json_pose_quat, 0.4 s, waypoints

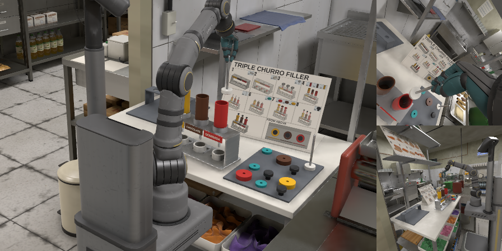R 468 62 389, 0 0 -100, 100 -3 0, 1, tips 13 31 105, 20 42 106, 6 46 105. Base. Camera -981 -808 890, 74 53 -41, 59 -81 3
{"arm": {"position": [0.468, 0.062, 0.389], "rotation": [0.001, 0.718, 0.696, 0.000], "gripper": 0.001, "thumb": [0.013, 0.031, 0.105], "index": [0.020, 0.042, 0.106], "middle": [0.006, 0.046, 0.105]}, "base": [0.000, 0.000, 0.000]}

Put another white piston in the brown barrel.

{"arm": {"position": [0.457, 0.150, 0.385], "rotation": [0.000, 0.704, 0.710, -0.001], "gripper": 0.000, "thumb": [0.013, 0.034, 0.104], "index": [0.020, 0.045, 0.105], "middle": [0.005, 0.045, 0.105]}}
